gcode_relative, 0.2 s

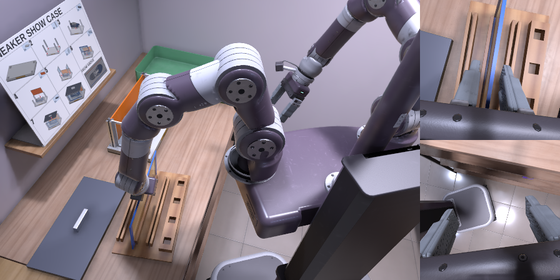R 351 -31 280, -2 43 -90, 99 -12 -7, 94. L 235 442 119, 49 -16 -86, -38 -93 -4, 29. Base. Camera -407 461 993, 66 -23 -71, -26 -96 7

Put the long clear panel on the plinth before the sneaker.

T2 G91 G1 X0.0 Y-0.3 Z0.1 A-0.1 B0.0 C-0.6 S0.2
